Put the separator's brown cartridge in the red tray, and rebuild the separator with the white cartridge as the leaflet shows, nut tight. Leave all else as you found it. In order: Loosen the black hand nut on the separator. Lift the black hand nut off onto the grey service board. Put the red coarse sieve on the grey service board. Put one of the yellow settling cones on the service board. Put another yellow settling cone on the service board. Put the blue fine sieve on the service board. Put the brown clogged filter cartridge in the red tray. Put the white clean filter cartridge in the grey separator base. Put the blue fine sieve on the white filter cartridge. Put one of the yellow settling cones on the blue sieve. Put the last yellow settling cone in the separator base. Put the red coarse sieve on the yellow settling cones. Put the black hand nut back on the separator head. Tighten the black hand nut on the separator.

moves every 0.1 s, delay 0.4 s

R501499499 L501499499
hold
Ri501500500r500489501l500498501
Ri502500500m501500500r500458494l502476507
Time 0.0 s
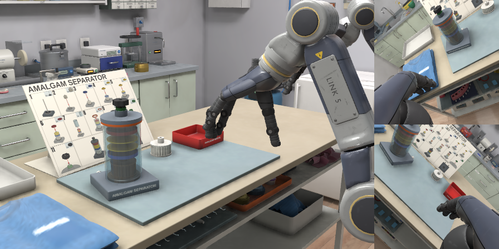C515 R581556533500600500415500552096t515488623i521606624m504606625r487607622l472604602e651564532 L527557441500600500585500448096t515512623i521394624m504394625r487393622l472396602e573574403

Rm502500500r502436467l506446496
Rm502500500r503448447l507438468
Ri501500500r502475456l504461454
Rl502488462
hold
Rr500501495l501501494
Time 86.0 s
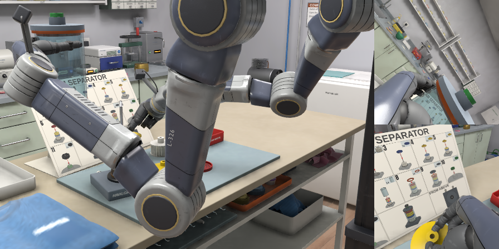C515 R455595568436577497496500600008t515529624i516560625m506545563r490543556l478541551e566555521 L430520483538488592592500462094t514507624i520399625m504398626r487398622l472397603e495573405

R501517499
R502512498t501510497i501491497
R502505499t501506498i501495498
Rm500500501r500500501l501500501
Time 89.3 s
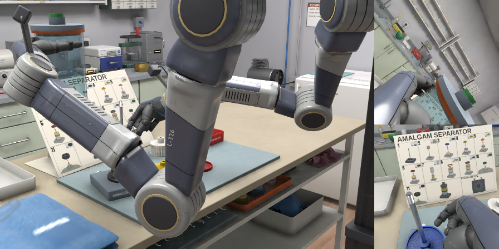C515 R462585532441577474461500592025t515519624i515574625m506543574r490540566l478539559e580563515 L430520483538488592592500462094t515507624i520399625m504398626r487398622l472397603e495573405

R491513494i500495500
R492515495t500504500i500494500
R496514496
R499510497t499503500i500494500
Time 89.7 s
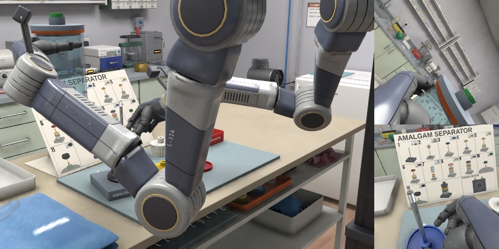C515 R460587531441577474461501592022t516521624i515572626m506543574r490540566l478539559e579563515 L430520483538488592592500462094t515507624i520399625m504398626r487398622l472397603e495573405

R501505499t499503500i500494500
R501501500t499504500i500494500
Rt500504500i501494500
Rt500501500i500499499
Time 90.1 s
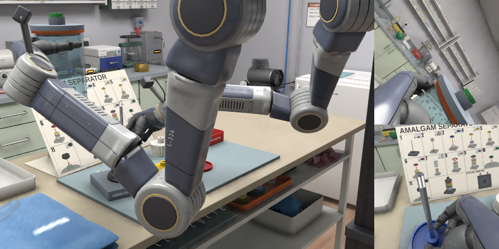C515 R457593529441577474460501592014t516525624i515566626m506543574r490540566l478539559e577563513 L430520483538488592592500462094t515507624i520399625m504398626r487398622l472397603e495573405

Rt501505499i501493498r500500499
R501498499t501510497i502488496m500500497r500500497l501501498
R501489499t502514496i503484495
R501477499m500500497r500500497l501501497e498493510
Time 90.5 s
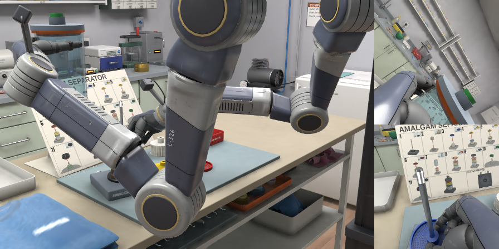C515 R457594530441577474461500592010t515528624i515562626m506543574r490540566l478539559e577564512 L430520483538488592592500462094t515507624i520399625m504398626r487398622l472397603e495573405

R501463499t502514497i502485495m500500497r500500497e496489515
R502453499m500500497l500500498e493487517
R501447499t502514496m500500497r500500497l500500498e490484519
R501446499m500500497l500500498e487481521
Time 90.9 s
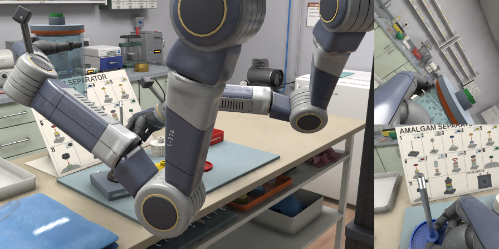C515 R457591530441577474461501592007t515529624i516560626m506543572r490540564l479540558e576563513 L430520483538488592592500462094t515507624i520399625m504398626r487398622l472397603e495573405

R501445499m500500497r500501497l500501498e486478522
R504447499e487479519
R520460496500501500500m500500497r500501498l500501498e501490510
R538478493500502500500e519504500
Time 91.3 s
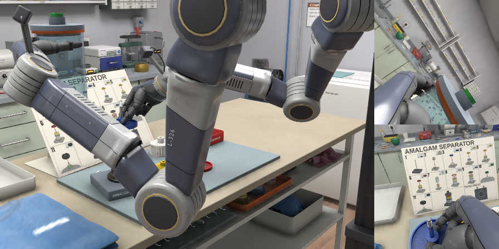C515 R457574530441577474461500592007t515530624i516560626m507544569r490540561l479540555e574558520 L430520483538488592592500462094t515507624i520399625m504398626r487398622l472397603e495573405

R547499492500504500500m500501498r500501498l500501498e532518487
R547518493500505500500e538527474
R538535494500505500500e538532461
R527545495500504500500m500501499r499501499e534532451
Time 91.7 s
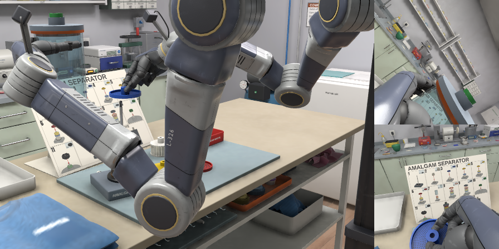C515 R462551529441577475462500592007t515530624i516560626m507544565r490541558l478541553e571551527 L430520483538488592592500462094t515507624i520399625m504398626r487398622l472397603e495572405

R521548495500504500500e528528445
R519547495500504499500e524522442
R518543495500504500500e523512456
R516539496500503500500e526501479
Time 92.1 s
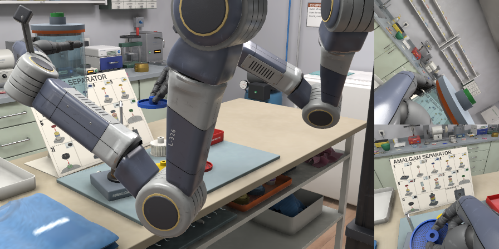C515 R480561526439576480468500595008t515530624i516560626m507545564r490542556l478542551e586561516 L430520483538488592592500462094t515507624i520399625m504398626r487398622l472397603e495573405

R517540498500503500500e528494496
R519545497500504499500e531488509
R520549495500504499500e528484519
R515550496500503500500e518485522
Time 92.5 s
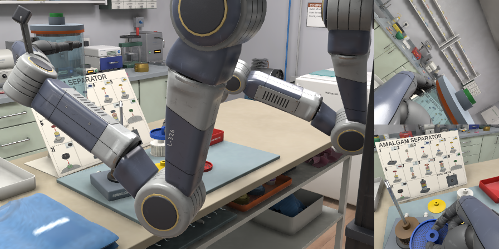C515 R487581525438576483474500597008t515530624i516560626m507546563r490542556l478542551e598571493 L430520483538488592592500462094t515507624i520399625m504398626r487398622l472397603e495573405

R510547497e507490518
R505536498e499496511
R502525499e496501503
R501517499
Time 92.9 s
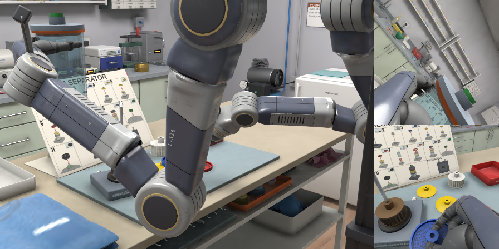C515 R495601524437577487479500598008t515530624i516560626m507546563r490542556l478542551e610566496 L430520483538488592592500462094t515507624i520399625m504398626r487398622l472397603e495572405

R501511498
R501505499
hold
hold
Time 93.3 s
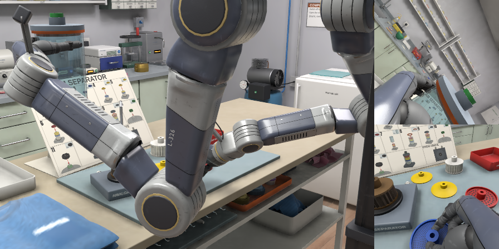C515 R496616524437577487480500598008t515530624i516560626m507546563r490542556l478542551e612564500 L430520483538488592592500462094t515507624i520399625m504398626r487398622l472397603e495573405

hold
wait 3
R501500500
Rt503514496r500501500
hold
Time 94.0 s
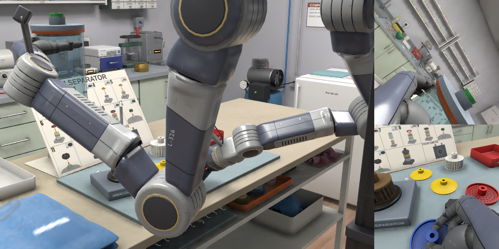C515 R496618524437577487480500598008t515529624i516560626m507546563r490542556l478542551e611565499 L430520483538488592592500462094t515507624i520399625m504398626r487398622l472397603e495573405

hold
Rt502509498i501490497
Rt500502499i500498499
Rt500499500i500501500
R501498499t500498500i500502500
R501490499t500497500i500503500
R499479500t500495500i500507500m500500501r500499501l500500501
R493468504500498500500t500490500i500513500m500498504r500498503l501498503
R485462509500496500500t500494500i499511500m500497506r500497505l501497504
R475464515500493500500m500498507r500499506l500499504e480491532
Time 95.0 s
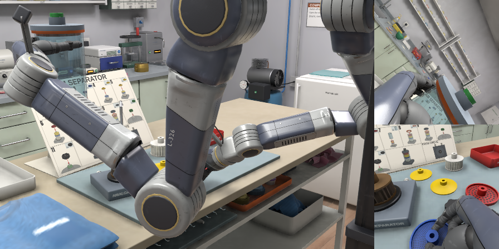C515 R496618524437577487480500598012t515527624i516562626m507546563r490543556l478542551e611564499 L430520483538488592592500462094t515507624i520399625m504398626r487398622l472397603e495573405

R467468519500491500500m500500506l500499502e472485542
R461470520500490500500m500501505r500500502l500500502e466478546
R459473518500490501500r500500502e463474543
R458480508500493501500r500500502l501500502e460480531
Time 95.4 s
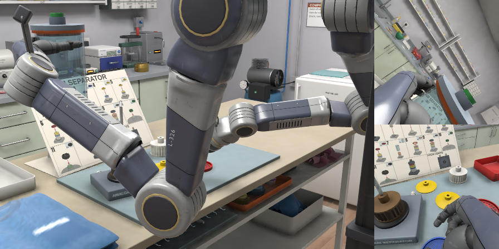C515 R492604527438577484476500597024t515519624i515574626m507543567r490540560l479540554e610562505 L430520483538488592592500462094t515507624i520399625m504398626r487398622l472397603e495573405

R460489498500497501500m499500501r500500502e459490517
R469497493r500500502l500500502
R481501493l500500502
R492502496
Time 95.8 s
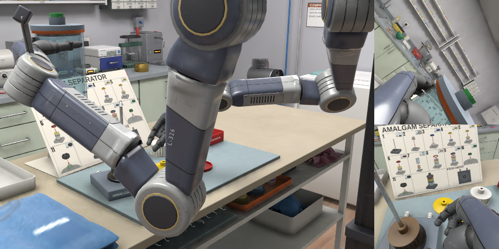C515 R474592535441577475462501592025t515519624i515575626m507544573r490540563l478539557e596553524 L430520484538489592592500462094t515507624i520399625m504398626r487398622l472397603e495572405

hold
hold
hold
hold
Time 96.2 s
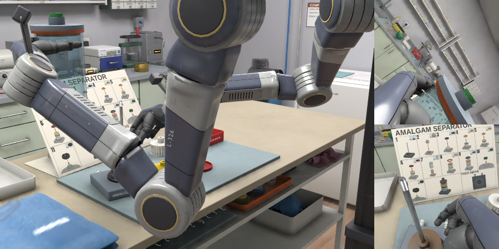C515 R462591532441577474460501592025t515519624i515575626m506543574r490540566l478539559e582551528 L430520483538488592592500462094t515507624i520399625m504398626r487398622l472397603e495573405

hold
R497504497t500505500i500493499
R493509495 Li500520503m500513501r501504500
R491512494i500494500
R491513495t500504500i500496500
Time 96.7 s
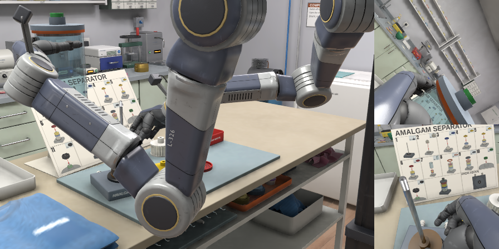C515 R462591532441576474461501592025t515519624i515575626m506543574r490541566l478539560e581552528 L430520483538488592592500462094t515507624i520399625m504398626r487398622l472397603e495573405

R495513496i500496500
R499511497t500503500i500495500e496501498 Lr501506501
R501505499t500504500i500495500e497499500
Rt500504500i500495500
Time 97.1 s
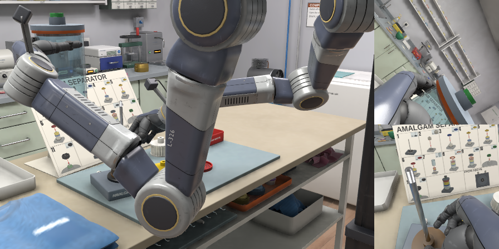C515 R459594531441576474460501592018t515523624i515570625m506543574r490541566l478539560e578553526 L430520483538488592592500462094t515507624i520399625m504398626r487398621l472397603e495573405

Rt500504500i500495500
Rt500501500i500497500
Rt500504499i501495498l501500499
R501498499t501510497i502490496m500500497r500500497l501500498
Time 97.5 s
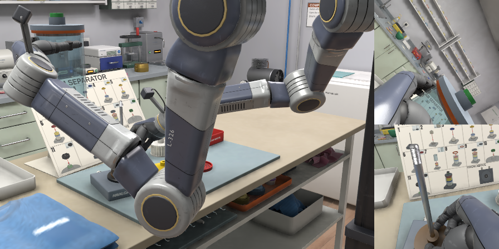C515 R457599530441576474460501592013t515526624i515565625m506543574r490541566l478539560e577554525 L430520483538488592592500462094t515507624i520399625m503398626r487398621l472397603e495573405

R501490499t501514496i502486495l501500497
R501478500i502488496r500500497
R501464500i502487496m500500497r500500497l501500497e498486513
R501454499t502513496m500500497r500500497e497481517
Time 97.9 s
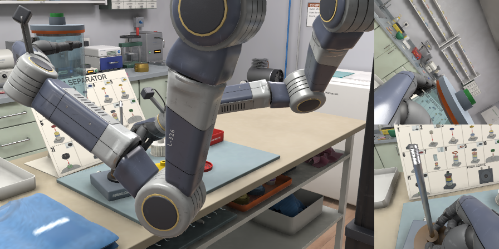C515 R457599530441576474461501592009t515529624i516562625m506544574r490541566l479539559e577554525 L430520483538488592592500462094t515507624i520399625m503398626r487398621l472397603e495573405

R501448499l500500498e495479518
R501446500m500500497r500500497l500500498e494478517
R501446499e492475517
R501446499m500500497r500501497l500501498e491474516
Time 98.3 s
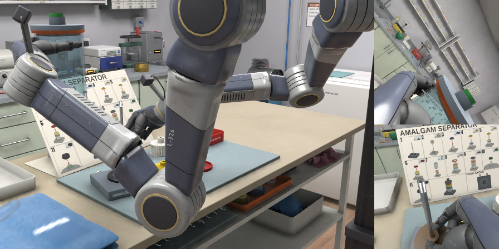C515 R457588530441576474461501592007t515530624i516561625m506544570r490540562l479539556e577551528 L430520483538488592592500462094t515507624i520399625m503398626r487398621l472397603e495573405

R501446499e490473515
R502447501m500500497l500501498e490473513
R506453509500501500500e496476511
R512462518501504500500m500501498r500501499l500501499e503481509
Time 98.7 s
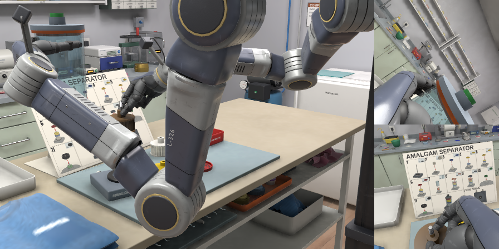C515 R457565530441576474461500592007t515531624i516561625m506544567r490540559l479540553e574542535 L430520483538488592592500462094t515507624i520399625m503398626r487398621l472397603e495573405

R519480531500507500500e514491506
R524497540500509500500e522500503
R526509544500510500500t503513497r499501499e525508499
R525517542500511501500e524511496
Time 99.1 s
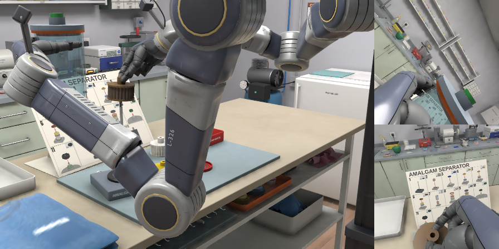C515 R458546531441577475461501592007t515531624i516561625m506544564r490541557l478541552e571531541 L430520483538488592592500462094t515507624i520399625m503398626r487398621l472397603e495573405

R524523540500511501500e521513494
R523525538500510500500e518514493
R523525538501510500500e516513492
R523526538501511500500e513512492
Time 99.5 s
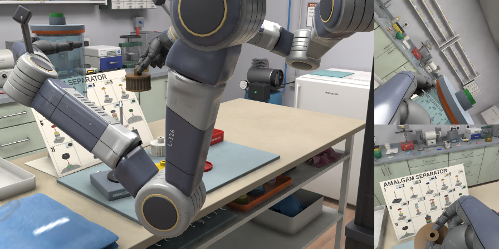C515 R468544550438577484475500597007t515531624i516561625m506545563r490542556l478542551e580530542 L430520483538488592592500462094t515507624i520399625m503398626r487398621l472397603e495573405

R523526538500511500500e511511492
R523526538500510500500e508510493
R522526538500510500500e506509494
R522526537500511500500e503508495
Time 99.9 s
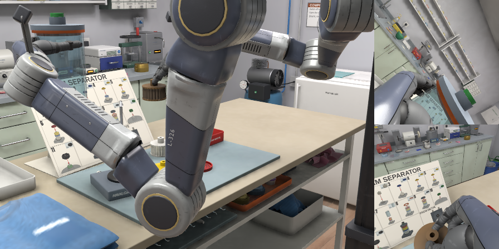C515 R476554566436576493489500599007t515531624i516561625m506545563r490542556l478542551e589535539 L430520483538488592592500462094t515507624i520399625m503398626r487398621l472397603e495573405

R522525537501511500500e501507495
R523525537501510500500e499506496
R523525538500510500500e496504498
R522525538500511500500e493503499
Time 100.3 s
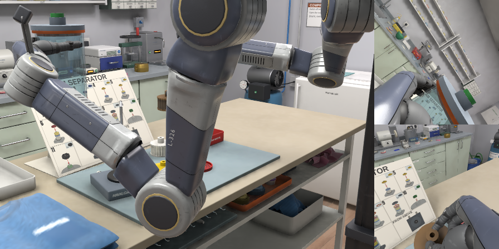C515 R487568586436576504506501600007t515531624i516561625m506545563r490542556l478542551e594540536 L430520483538488592592500462094t515507624i520399625m503398626r487398621l472397603e495573405

R522525537501511500500e490502500
R522525537501510500500e487500502
R521523535500510500500e484498503
R518520531500509500500e482497504 Lt503463502m501513501r500506501
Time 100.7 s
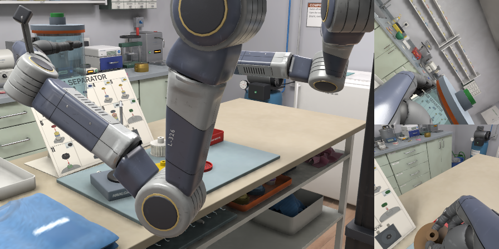C515 R497579604437577513522501598007t516531624i516561625m506545563r490542556l478542551e594543534 L430520483538489592592500462094t515507624i520399625m503398626r487398621l472397603e495573405

R514515523501507500500
R509509515501505500500
R504502507
hold
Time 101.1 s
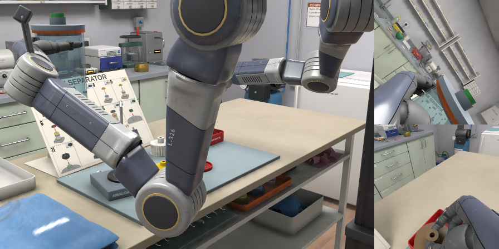C515 R506591620440577523536501593007t516531624i516561625m506545563r490542556l478542551e589543534 L430520484538489592592500462094t515507624i520399625m503398626r487398621l472397603e495573405

R501498498
hold
hold
hold
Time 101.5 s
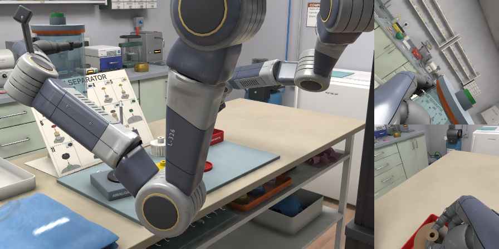C515 R509595627441577526541500591007t516531624i516561625m506545563r490542556l478542551e585542535 L430520484538489592592500462094t515507624i520399625m504398626r487398621l472397603e495573405

R500498498
R500497497
hold
hold
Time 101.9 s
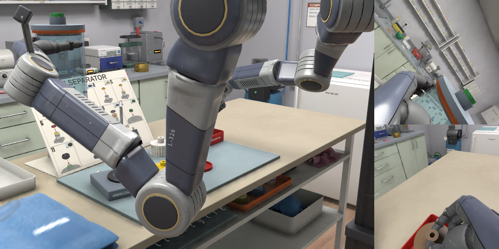C515 R509595627441577527541500591007t516531624i516561625m506545563r490542556l478542551e585542535 L430520484538489592592500462094t515507624i520399625m504398626r487398621l472397603e495573405

hold
R495499493
R489499486
R481499477
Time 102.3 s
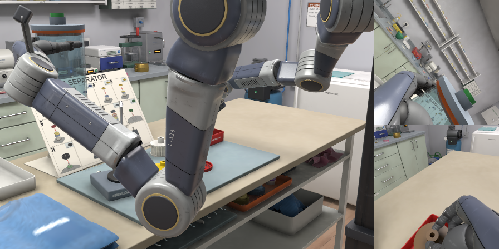C515 R509595626441577527541500591007t516531624i516561625m506545563r490542556l478542551e585543535 L430520484538488592592500462094t515507624i520399625m504398626r487398621l472397603e495573405

R477502472e491506496
R479512475e488506496
R485521481e485507494
R493523490e486506494
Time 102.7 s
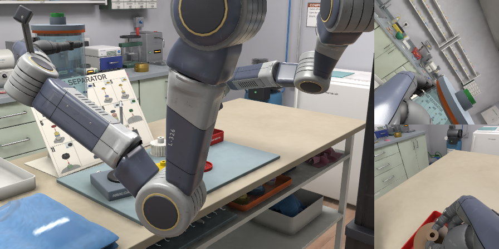C515 R507595624441577526541500591007t516531624i516561625m506545563r490542556l478542551e584544534 L430520484538489592592500462094t515507624i520399625m504398626r487398621l472397603e495573405

R499523495e489504496
R502526498t500514496
R504528500
R506527501
